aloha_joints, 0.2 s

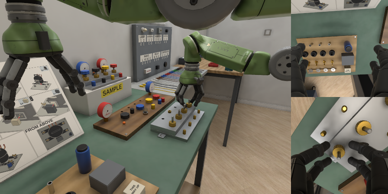R joints 1 -17 31 92 131 133 80, 410 -205 33, 0 0 -100, 65 76 0, 34, tips 18 -25 146, 18 25 147, -18 25 146, -18 -25 147. L joints 16 -2 77 35 125 142 -161, 529 323 193, 0 0 -100, 0 -100 0, 126, tips 18 74 147, 18 -74 147, -18 -74 147, -18 74 147. Torso joints 826. Base. Camera 156 473 323, 55 -76 -35, -81 -59 0
[0.273, -0.038, 1.337, 0.619, 2.174, 2.477, -2.811, 1.00, 0.018, 0.074, 0.147, 0.018, -0.074, 0.147, -0.018, -0.074, 0.147, -0.018, 0.074, 0.147, 0.022, -0.304, 0.537, 1.604, 2.282, 2.323, 1.397, 0.27, 0.018, -0.025, 0.146, 0.018, 0.025, 0.147, -0.018, 0.025, 0.146, -0.018, -0.025, 0.147, 0.826, 0.000, 0.000, 0.000]

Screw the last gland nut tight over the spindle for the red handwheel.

[0.273, -0.038, 1.336, 0.619, 2.174, 2.476, -2.811, 1.00, 0.018, 0.074, 0.147, 0.018, -0.074, 0.147, -0.018, -0.074, 0.147, -0.018, 0.074, 0.147, 0.018, -0.334, 0.598, 1.561, 2.297, 2.300, 0.903, 0.28, 0.018, -0.024, 0.147, 0.018, 0.025, 0.146, -0.018, 0.025, 0.146, -0.018, -0.025, 0.146, 0.826, 0.000, 0.000, 0.000]
